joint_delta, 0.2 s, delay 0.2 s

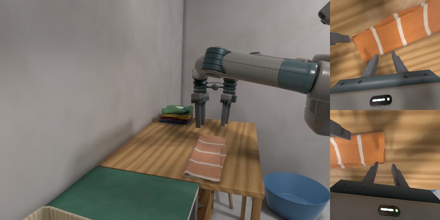R joints 101 56 -110 130 -95 74 -95, 477 -260 855, 6 5 -100, -20 -98 -6, 50. L joints 99 -5 -107 74 -73 79 63, 590 -127 873, -6 5 -100, 22 98 3, 50. Torso joints 632. Base. Camera 403 1108 1254, 29 -93 -24, -95 -30 1

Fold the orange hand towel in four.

R477471483483468472420500 L450357482309503507570500 T501 B500500500
